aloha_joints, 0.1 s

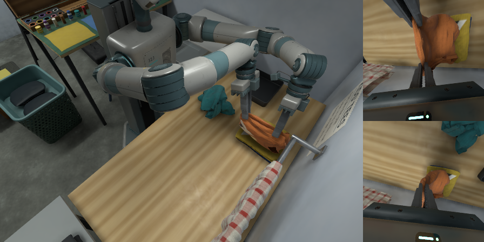R joints 121 12 -103 104 -84 86 -89, 592 -4 975, 37 -15 -92, 6 99 -14, 8. L joints 95 15 -71 72 92 -91 57, 722 -10 976, 13 -31 -94, 6 95 -31, 8. Torso joints 539. Base. Camera 683 -536 1608, -36 45 -82, 78 62 0
[1.664, 0.260, -1.242, 1.261, 1.604, -1.593, 0.987, 0.06, 2.119, 0.204, -1.797, 1.816, -1.458, 1.496, -1.559, 0.06, 0.539, 0.000, 0.000, 0.000]

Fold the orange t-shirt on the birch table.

[1.660, 0.259, -1.240, 1.264, 1.602, -1.586, 0.989, 0.05, 2.118, 0.206, -1.801, 1.822, -1.460, 1.498, -1.558, 0.06, 0.539, 0.000, 0.000, 0.000]
